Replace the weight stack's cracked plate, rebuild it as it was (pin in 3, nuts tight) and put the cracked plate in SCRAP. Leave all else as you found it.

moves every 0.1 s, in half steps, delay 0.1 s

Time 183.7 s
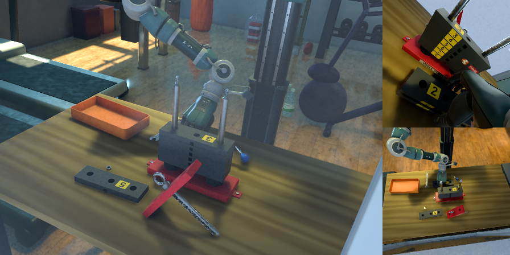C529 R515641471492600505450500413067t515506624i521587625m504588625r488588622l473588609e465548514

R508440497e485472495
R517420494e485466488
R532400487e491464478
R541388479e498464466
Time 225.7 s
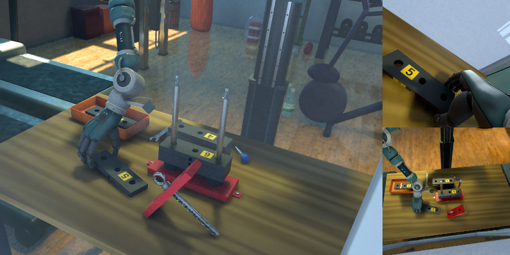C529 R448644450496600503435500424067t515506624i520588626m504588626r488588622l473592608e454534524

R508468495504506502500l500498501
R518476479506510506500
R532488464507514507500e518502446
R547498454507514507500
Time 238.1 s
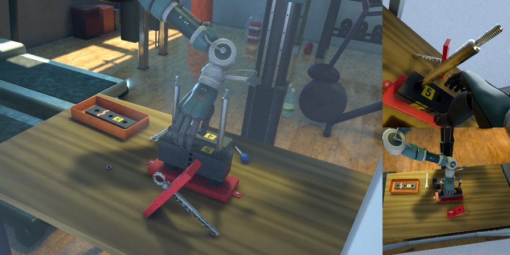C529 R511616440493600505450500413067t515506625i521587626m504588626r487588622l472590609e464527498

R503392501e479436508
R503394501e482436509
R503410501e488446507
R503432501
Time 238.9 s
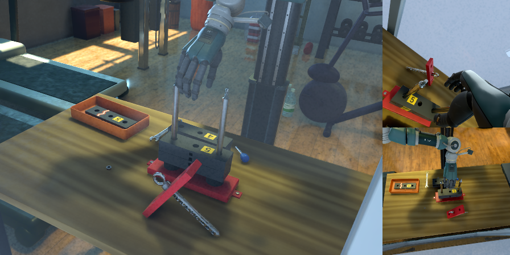C529 R512583441493600505450500413067t515506625i521587626m504588626r487588622l472590609e459508500

R551532558498502501500e514530482
R546554573498504501500e518546484
R533576579501504502500e513560494
R516594575503504501500e508572509
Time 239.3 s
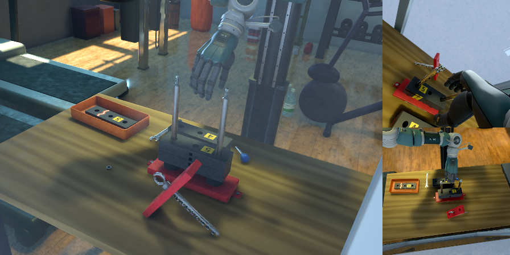C529 R522589452492600504449499414067t515506625i521587626m504588626r487588622l472590609e463514496

R498604568e500568523
R481606557500504500500e495560534
R473598543e493550538
R471584530500502500500e491548546
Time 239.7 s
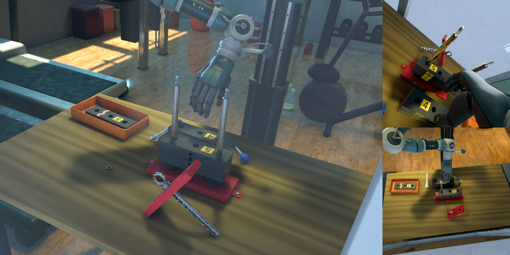C529 R521610466492600505447500415067t515506625i521587626m504588626r487588622l472590609e464529500

R477566519e491542546
R485546510e496528531
R493526504
R500510500
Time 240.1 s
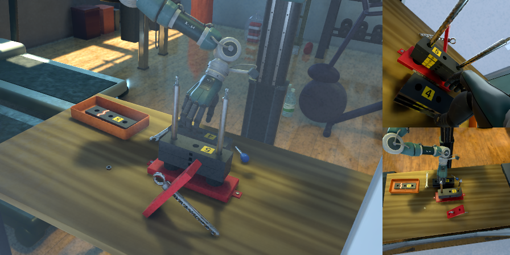C529 R516625471493600505446500416067t515506625i521587626m504588626r487588622l472590609e462537508

R503502501500502500500
hold
hold
R503510501
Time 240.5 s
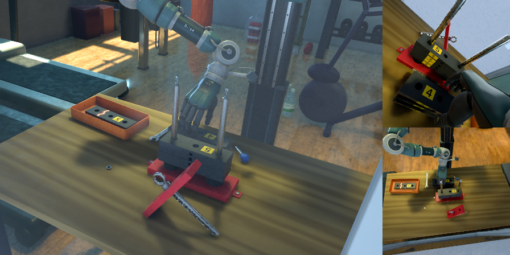C529 R516627471493600505446500416067t515506625i521587626m504588626r487588622l472590609e462538508

R503524501
R503530501
R503526501
R502516499499500503500e503514508
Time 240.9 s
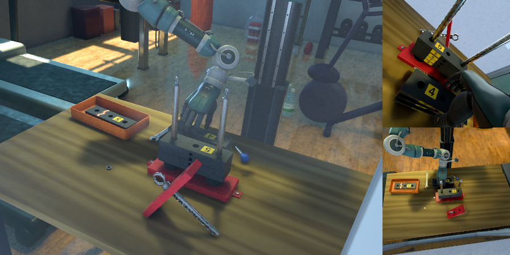C529 R516631471493600505446500416067t515506625i521587626m504588626r487588622l472590609e463541509

hold
R501500502
R501498502
hold
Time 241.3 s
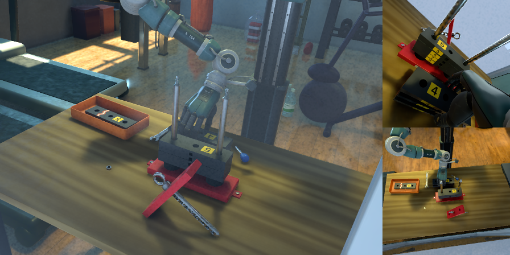C529 R516633471492600505446500416067t515506625i521587626m504588626r487588622l472590609e464543509

hold
Rt500504500i500496500m500495500r500496500l500496500
hold
Rt500504500i500496500m500495500r500495500l500496500
Rt500504500i500501500m500495500r500495500l500496500
Rt500504500m500498500r500495500l500495500
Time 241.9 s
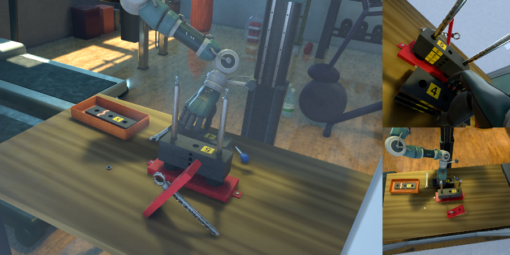C529 R516633471492600505446499416060t515509625i521584626m504584626r487584622l472585609e464542509

Rt500504500m500500499r500495500l500496500
Rt500499500r500500499l500496500
Rt500510499i500495500m500496499r500498499l500501500
Rt501522496i499488499m500493499r500497499
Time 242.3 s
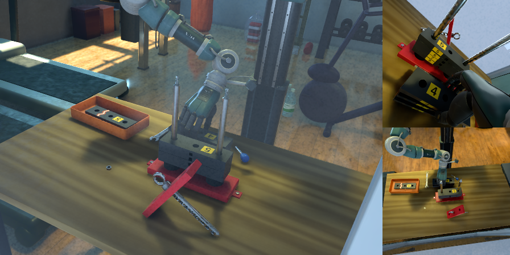C529 R516633471492600505446500416058t515512625i521586626m504584625r487582622l472579609e464543509

Rt502531493i499484498m500490498r501496500
Rm500489499r501495500
Rt501529493i500485498m501485498r501493500l500496500
Rt500529493
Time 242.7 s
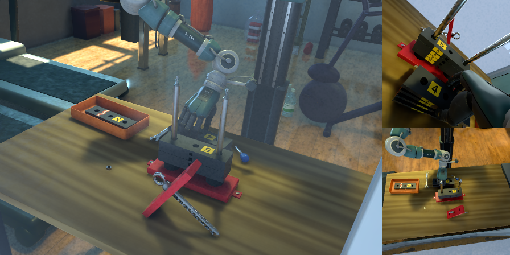C529 R516633471491600505446499416049t517518624i520580625m504582625r487583622l472581609e464543509

hold
Rt499530492
hold
hold
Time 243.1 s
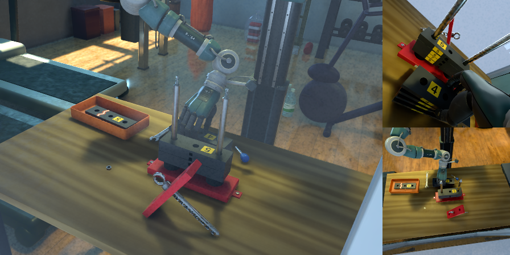C529 R516633471491600505446499416048t517517624i520579625m504581625r487582622l472577609e464543509

hold
hold
R502488499
R502476499t498531492m500488498r500494499
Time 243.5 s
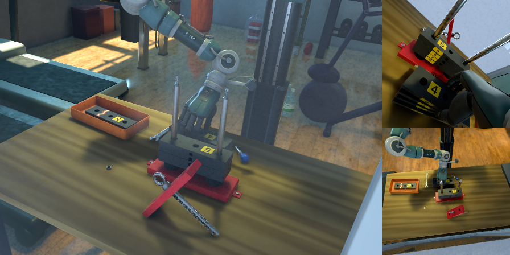C529 R516633471491600505446500416049t517516624i520579625m504581625r487582622l472577609e464543509

R506456494
R512436490e487468491
R518410484e488458484
R520394476500498500500e488452481
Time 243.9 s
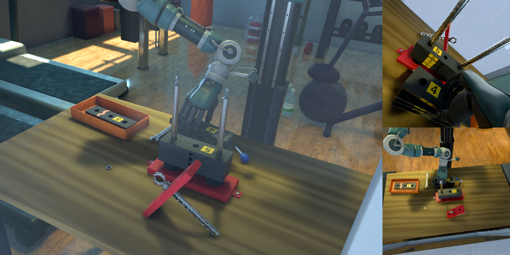C529 R516624470492600505445500416049t516516624i520579625m504581626r487582622l472577609e463540509

R521388473e490450480
R520390471e493448478
R516390469500498500500t497531492i501487498m500487497e495442477
R513390468e494440480
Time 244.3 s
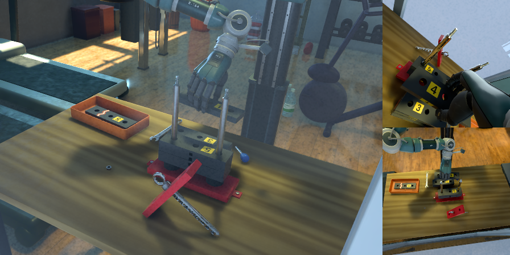C529 R520602464492600505446500416049t516516624i520579625m504581626r487582621l472577609e461530504

R509392466498498501500e494438483
R503394463e493436488
R493402459500498500500e490440499
R482412457500498500500e483440511
